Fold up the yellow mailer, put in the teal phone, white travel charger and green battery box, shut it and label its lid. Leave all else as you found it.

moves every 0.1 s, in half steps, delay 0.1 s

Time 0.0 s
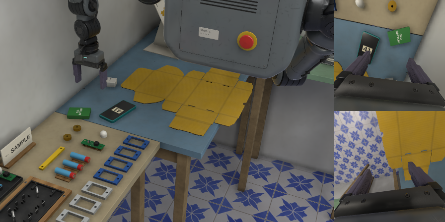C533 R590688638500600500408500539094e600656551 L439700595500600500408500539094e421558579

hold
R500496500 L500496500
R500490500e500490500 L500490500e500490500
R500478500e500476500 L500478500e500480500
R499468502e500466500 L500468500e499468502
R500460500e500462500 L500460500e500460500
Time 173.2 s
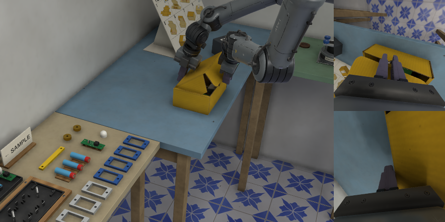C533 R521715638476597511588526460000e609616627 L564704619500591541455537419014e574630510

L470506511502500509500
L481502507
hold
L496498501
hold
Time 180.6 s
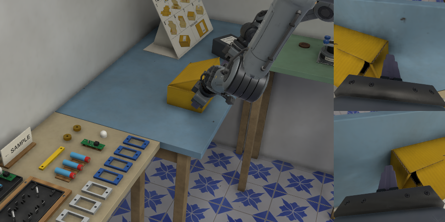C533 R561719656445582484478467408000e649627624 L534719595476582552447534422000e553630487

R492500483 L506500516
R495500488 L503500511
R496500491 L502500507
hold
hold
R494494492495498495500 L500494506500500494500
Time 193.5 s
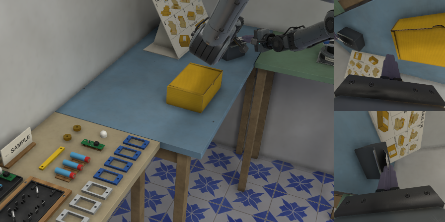C533 R595697711442526577484404521000e654634598 L555687648487581557424529442000e534627532

R440496405497484497500e511496443 L464458495481528526500
R442500408498484499500 L462464494479528525500
R444498408498484499500 L464464495477530523500
R444498408499484498500 L461470492477530523500
R442498406500484500500 L455486490477530523500
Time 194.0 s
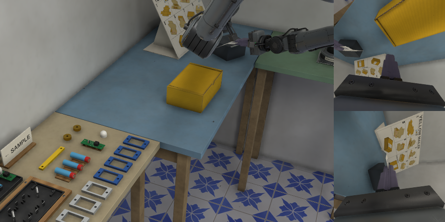C533 R581694687433529568479404521000e656633582 L546676646481587546407500462000e529624536

R442498406500484500500 L453504491478530521500
R444498408500482500500 L455514490476530520500
R444498408499482502500 L457520491476530519500
R444498408499484502500 L462530494476532519500
R442498406501484502500 L465540493474532518500
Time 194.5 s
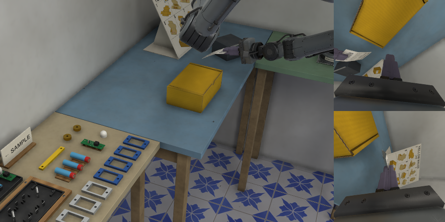C533 R566694662423530556476405518000e656631571 L534677644474591533403475493000e527621540

R444498406501484502500 L470540494475532516500
R448498409501484502500 L476536496476532514500
R450498416503484503500 L481534495474532514500
R457500428503484503500 L483532495476528512500
R475500460501490502500 L490518497485518508500
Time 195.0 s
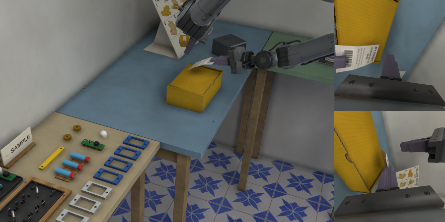C533 R550693637415527545476404512000e653629563 L526688642468593519412463530000e525615549

R493500488
L500500500
hold
hold
hold
R490514506 L502518501
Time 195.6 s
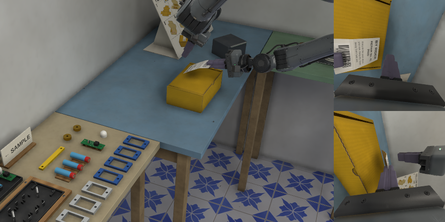C533 R547693631413526541477403511000e653629563 L524690642466593516416462539000e525614552

R483528508 L502538501
R492530506 L500542500
R504528499 L500540500
R512526495 L502542499
R510520494 L501540498
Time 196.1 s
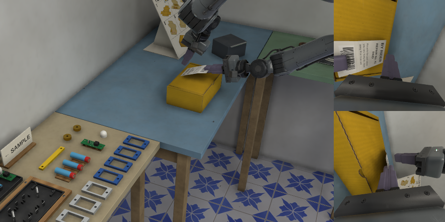C533 R546700632413526541477403511000e650630567 L525700642466593516416462539000e527613554

R505512497 L500534500
R502504499 L500528500
L500520500
L502514501
hold
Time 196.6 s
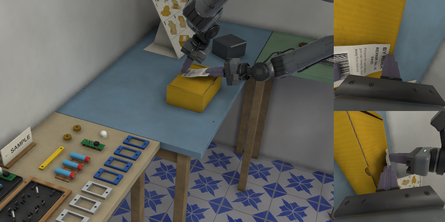C533 R547702632413526541477403511000e651631568 L525707642466593516416462539000e530613557

hold
R502500499500498500510
hold
hold
hold
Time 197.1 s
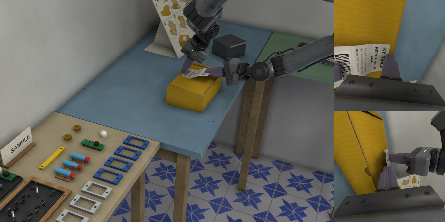C533 R547702632413526541477403511000e650631569 L525707642466593516416462539000e530613557

hold
hold
hold
R500500500
R505500497
R528500487
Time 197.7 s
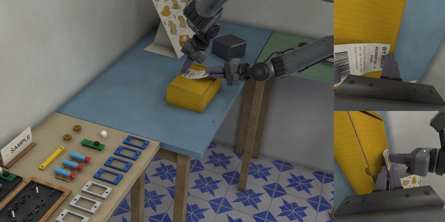C533 R547702632412526541477403511010e651631569 L525708642466593516416462539000e530613557

R554504477
R558520476
R542536482
R512550495
R490554506 L505506497
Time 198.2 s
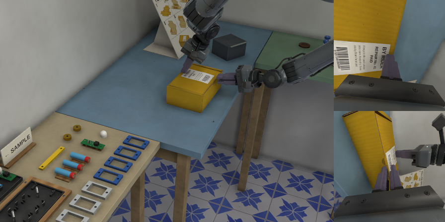C533 R558708626412526541476403511010e657629566 L525708642466592516416462539000e530613557

R488534507 L524506488
R498512501 L547508477
L562510469
L566510468e509516484
L565510468
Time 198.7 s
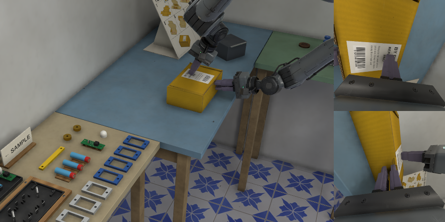C533 R556714627412525541477403510011e653632573 L534708638465592517417461539000e531615554

L565510468
L563510467
L560510470
L541508480
hold
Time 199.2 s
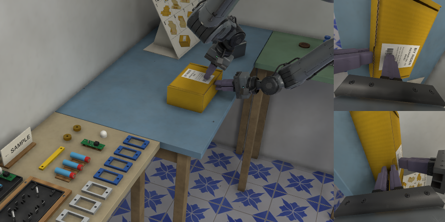C533 R557714627412526541477403510010e653632573 L548708632464592517417461539000e533619550

R496500499
hold
R501498498498500499526 L506500493499500498536
R515486490 L507468489
R536474483 L500432484499500498500
R547470477 L488422466
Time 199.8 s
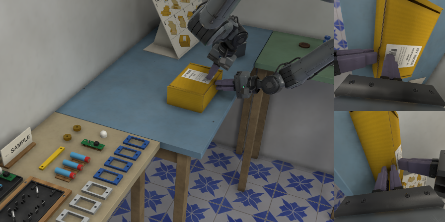C533 R558713627412526541477403511010e655631571 L550706630465592516416462539000e533620548

R547468477 L482432443
R545468477 L476444427
R543470480 L475452429
R528482489 L485470457
R509494498 L493490486
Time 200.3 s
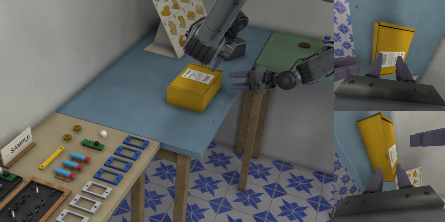C533 R570704620412527540476404511036e666625560 L545688615467593516416463540036e530627527

hold
L498500499
hold
hold
hold
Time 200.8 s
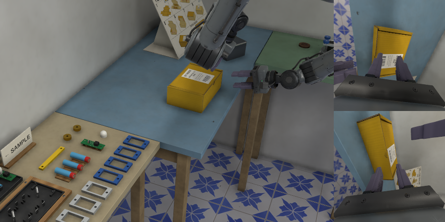C533 R571703620412526541476403511036e667625559 L544687613466593516416463539036e530628525

hold
hold
hold
hold
hold
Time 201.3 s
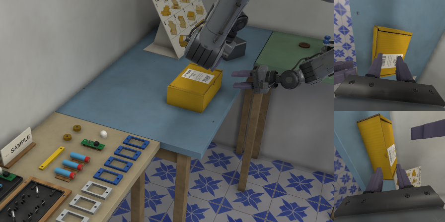C533 R571703620412526541476403511036e667625559 L544687613466593516416463539036e530628525

hold
hold
hold
hold
hold
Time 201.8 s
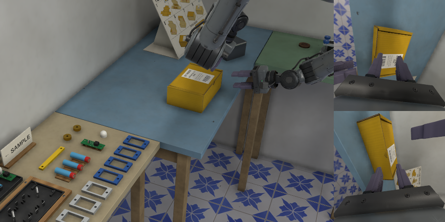C533 R571703620412526541476403511036e667625559 L544687613466593516416463539036e530628525

done
